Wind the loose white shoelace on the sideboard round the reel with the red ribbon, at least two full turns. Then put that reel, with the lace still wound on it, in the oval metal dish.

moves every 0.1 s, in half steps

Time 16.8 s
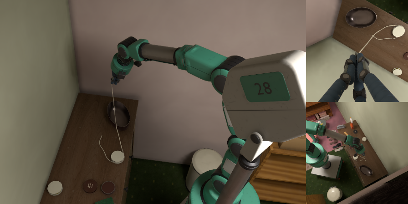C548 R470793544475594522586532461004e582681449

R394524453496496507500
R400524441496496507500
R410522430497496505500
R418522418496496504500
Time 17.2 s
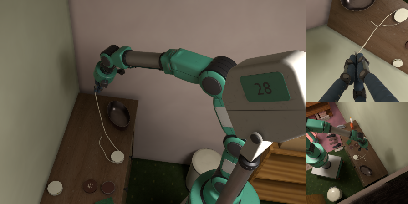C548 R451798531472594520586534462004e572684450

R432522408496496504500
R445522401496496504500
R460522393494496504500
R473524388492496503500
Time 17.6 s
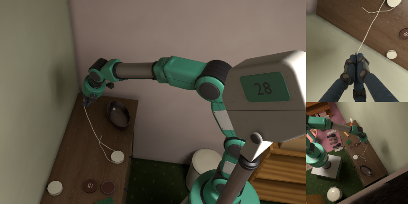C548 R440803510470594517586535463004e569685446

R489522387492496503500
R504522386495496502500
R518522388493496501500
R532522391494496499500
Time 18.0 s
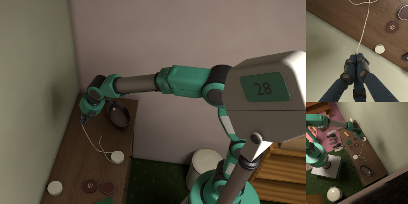C548 R442808487468594513587534464004e573683439

R548522396494496499500
R560522403495496497500
R575522412495496497500
R586522422495496497500
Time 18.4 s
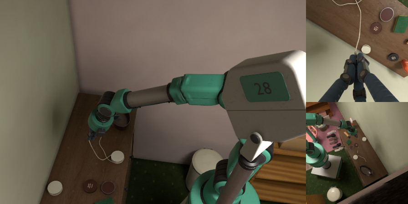C548 R455813467468594510588533465004e584681432

R596522434496498496500
R600522447496498496500
R607524462496498494500
R613522476498496495500
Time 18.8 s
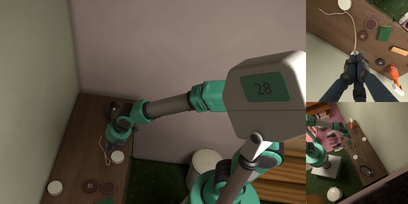C548 R476817457470595507589531466004e601679426

R615522490501498494500
R614522504501498494500
R614524519503498495500
R610522535504498493500
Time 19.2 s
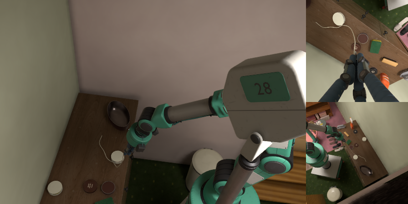C548 R499822459472596508590529468004e618679422

R605522550505500494500
R598524563508500493500
R590524574510500494500
R579524587510500494500
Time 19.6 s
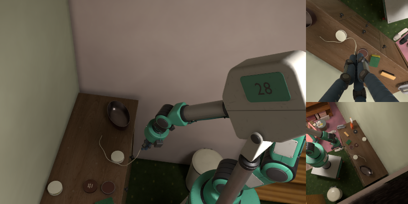C548 R519827471474596511591528470004e628680415

R565522598511500492500
R554524606511500492500
R541524610511500492500
R528522610510500494500
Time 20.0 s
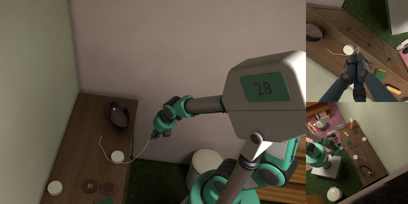C548 R529832492478596516593526472004e622680415

R516516593508500493500
R507512571
R503506539505502498500
R501502516
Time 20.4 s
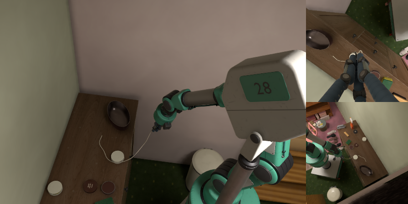C548 R530834504480596519593524472004e614680422

hold
hold
R499500502
hold
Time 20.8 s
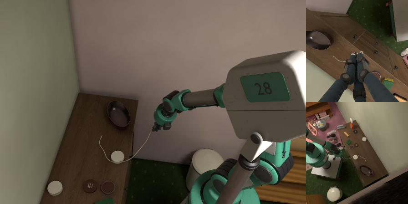C548 R530834504480596519593525473004e614680422

hold
hold
hold
hold
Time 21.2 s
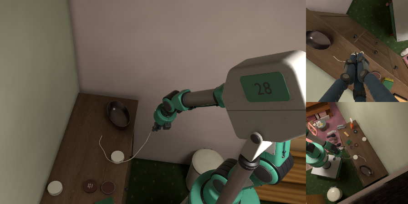C548 R530834504480596519593525473004e614680422

hold
hold
hold
hold
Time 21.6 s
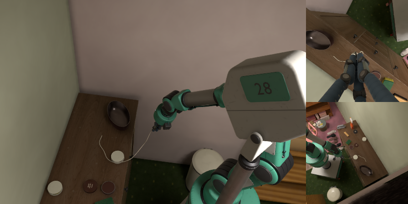C548 R530834504480596519593525473004e614680422

hold
R498500504
R495508529503498499500
R489516557
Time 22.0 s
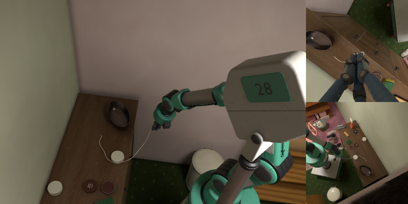C548 R529835508480596520593524474004e612680423

R476524584504498497500
R465526597505498498500
R450528600506498501500
R439526595508498502500
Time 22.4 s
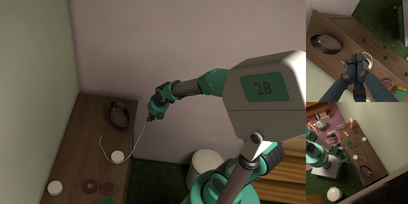C548 R521841527481596521594524475004e598682439

R427524587
R417524577505498503500
R409526566504498504500
R402530556504498506500
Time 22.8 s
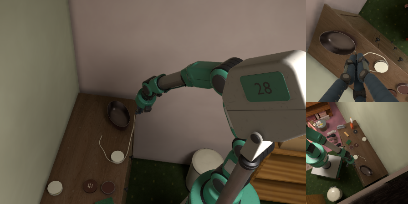C548 R504846542480595523594525477004e584688454

R398532547504498506500
R396536542502496505500
R395538530502496505500
R391540521502496505500
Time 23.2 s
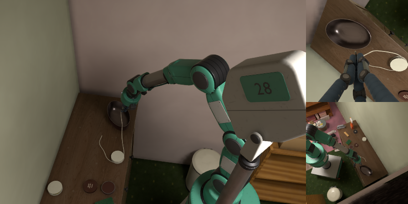C548 R483854550477595523594528479004e569696466

R391542508501498507500
R392542497501498507500
R393544486499498506500
R394544476499496506500
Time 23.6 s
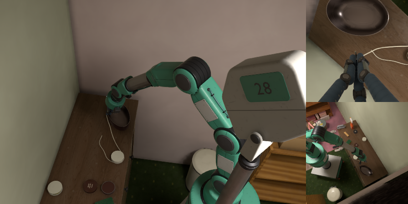C548 R461863550474594522593530480004e554705473

R398544462499496506500
R403544452499496506500
R409544441496498507500
R416544431496498507500
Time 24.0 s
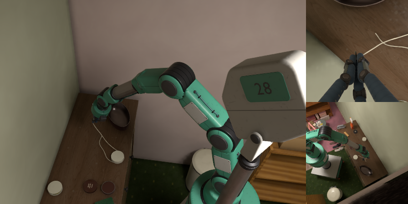C548 R442873540471594520593533481004e541714473

R423546421496496504500
R432544412496496504500
R443542404496496504500
R457538398496496504500
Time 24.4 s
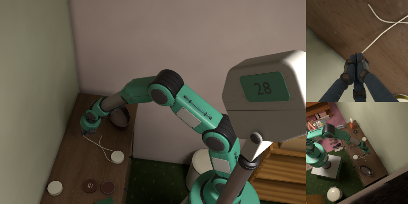C548 R429882522469593518592534483004e531720468

R474528391494498504500
R489520385495498502500
R505508384495496502500
R518504384493496501500
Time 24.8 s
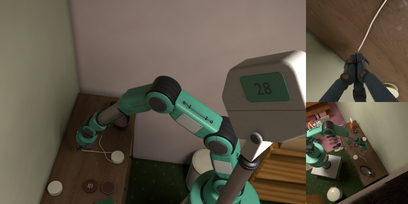C548 R428886499467593514592535483004e528720459

R534506387
R545504393494496499500
R557504399495496497500
R565506405495496497500
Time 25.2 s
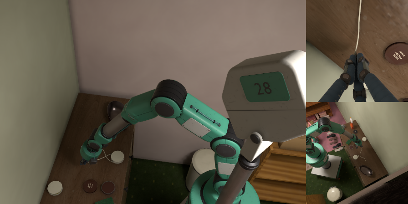C548 R438887477467594511593534484004e532715449

R574510410495498497500
R583514419495498497500
R590514429496498496500
R596514438496498496500
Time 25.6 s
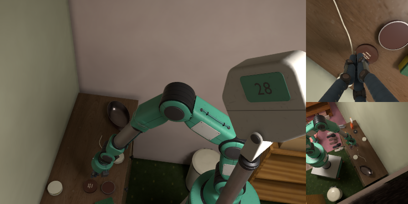C548 R455890461469595508593532484004e539710441

R604512454498498495500
R611510466499496493500
R615508477499496493500
R615510490500498491500
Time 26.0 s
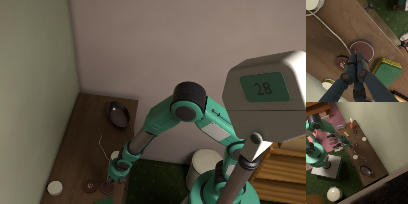C548 R478892455472596507595529486004e548705438

R615514506500500491500
R612518518500498491500
R603522532500498491500
R597524542503498490500
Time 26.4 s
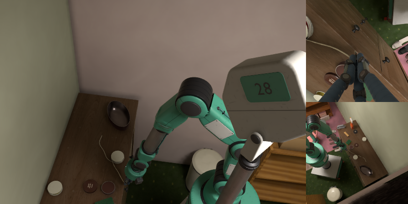C548 R500896458477597507596524487004e553702441

R593520560503498490500
R590510574503498490500
R577506592503500490500
R562502603504500488500
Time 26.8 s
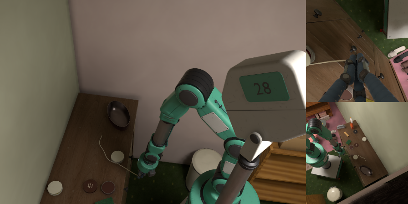C548 R517899473483598508598518489004e554702452

R549498612504498488500
R533498617504498488500
R514500623501498489500
R499496623498498490500
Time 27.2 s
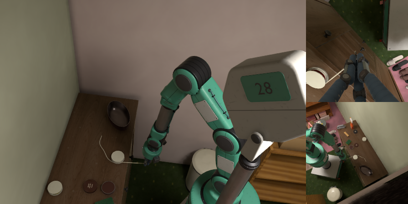C548 R523900493489599508599512490004e553702469

R478500628498498490500
R462502642496498491500
R443508639493496492500
R429508619495498493500
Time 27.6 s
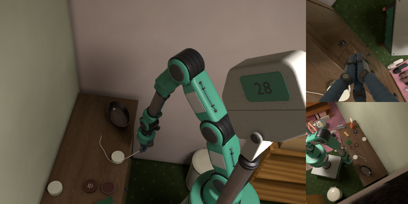C548 R515900517494600504599506492004e549704484

R424506580496498494500
R420504552498500495500
R412506537497500496500
R410508524497500496500
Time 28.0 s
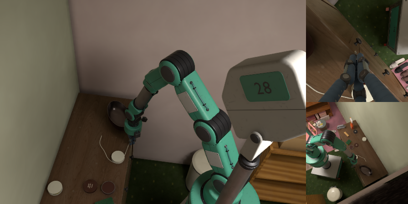C548 R498902527499600501600501492004e541712489

R412506505
R415506491498500499500
R423508475
R430508465
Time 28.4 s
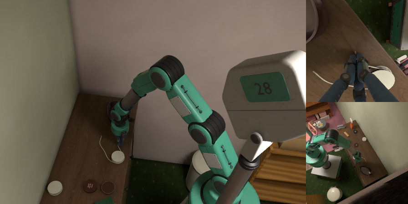C548 R481903525501600501600499492004e531718487

R440506459499500502500
R448504456
R454506461
R460504469
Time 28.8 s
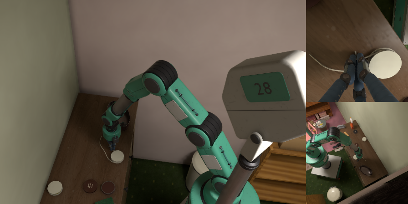C548 R471905517500600500600500492004e525720482

R474502480
R490500493
hold
hold
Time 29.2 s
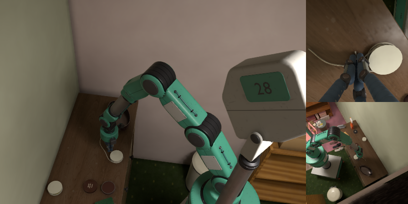C548 R468905515500600500600500492004e523721480

R500498500500500500511
hold
hold
hold
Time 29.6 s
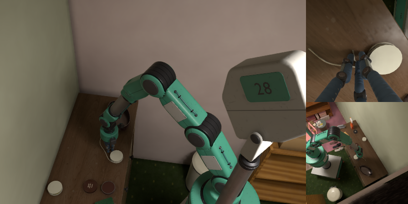C548 R468905515500600500600500492015e523721480

hold
hold
R500498500500500500507
R500484500
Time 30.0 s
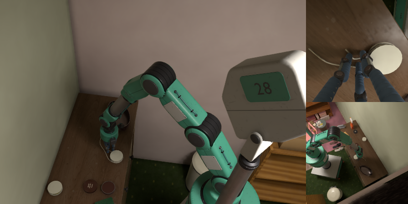C548 R468905515500600500600500492022e523721480

R500466500500500500519
R506456492
R515462483500500500529
R524476474
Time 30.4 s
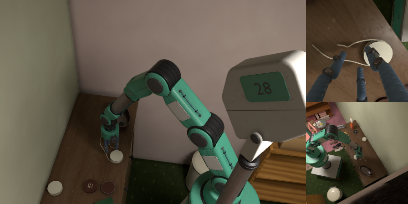C548 R470897513500600500600500492062e527715477

R528486471500500500532
R530496466
R530496468498500499529
R530496468
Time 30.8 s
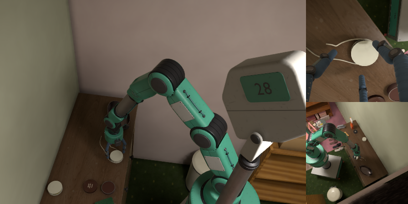C548 R476895506500600500600500492104e530711474

R527496473
R519498480
hold
hold
hold
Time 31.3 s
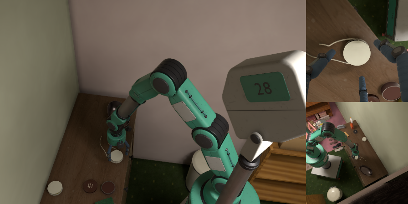C548 R479895503500600500600500492104e532709472

R500516500
R502532501
R502540501
R501534503
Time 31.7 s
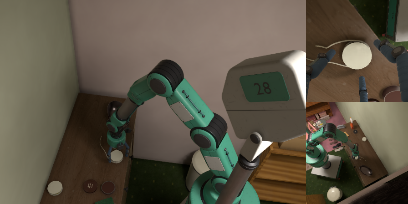C548 R479900503500600499600500492104e529713474

R500530500
R500526500
R500514500
R500506500
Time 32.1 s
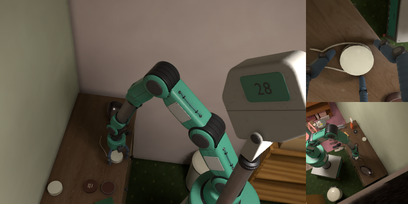C548 R479906503500600500600500492104e526716475

hold
R501500498500500500469
R500498500
hold
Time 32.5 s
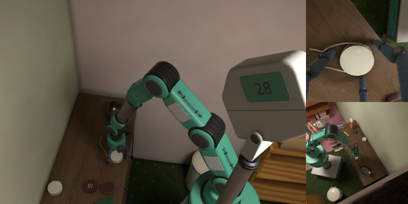C548 R479906503500600500600500492103e526716475

hold
hold
hold
hold
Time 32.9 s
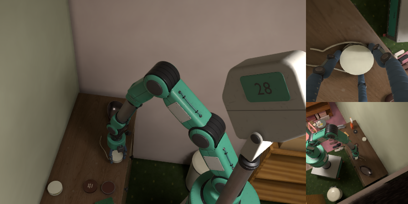C548 R479905503500600499600500492075e526716475

hold
R499472502503500499497
R500440504
R499406511504500502500
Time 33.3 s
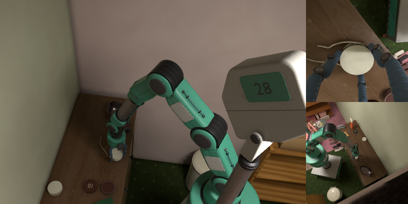C548 R479898504500600501600500492075e529712473

R501394521503500504500
R500388531503500504500
R502390537504500506500
R500392540504500506500
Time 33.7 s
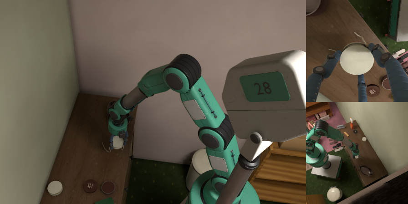C548 R479875510495600503600505492075e543699468

R503390539506500505500
R500390540506500505500
R500392540506500505500
R502392541504500504500
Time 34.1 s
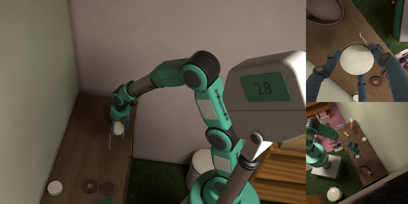C548 R480853519491599507599510492075e557689462

R500392545504500504500
R500396554506500505500
R501408565508500506500
R502426581508500506500
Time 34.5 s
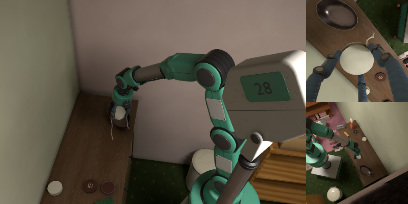C548 R480832531486598512599514493075e568683458

R502444597508500506500
R503468609509500504500
R502482613509500504500
R502488613510502503500
